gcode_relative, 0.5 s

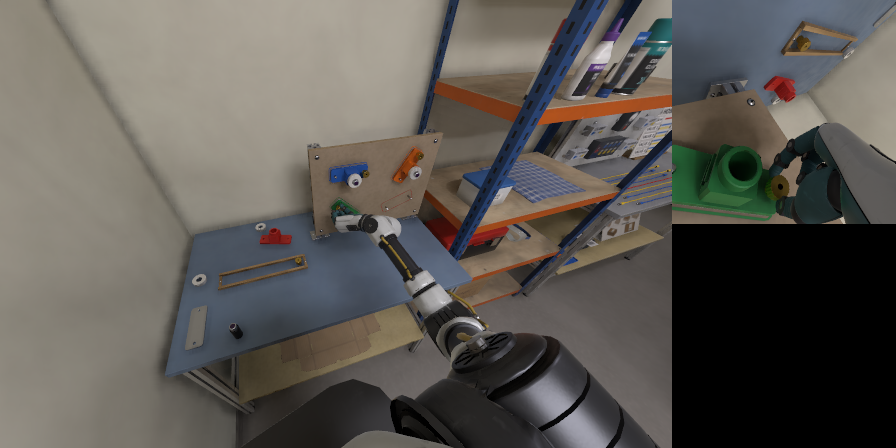R 630 -387 1012, 98 -22 0, 19 87 -46, 4, tips 3 32 125, 26 59 125, 6 43 73, -9 41 65, -21 40 59. Base. Head -30 42. Camera 65 -47 1544, 64 -37 -67, -50 -87 0

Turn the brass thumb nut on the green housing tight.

G91 G1 X0.3 Y0.0 Z-0.2 A0.0 B0.0 C0.0 S0.0
M100 (thumb) 6.8 -1.5 -0.9
M100 (index) -6.8 1.2 -0.2
M100 (middle) 0.0 0.0 1.6
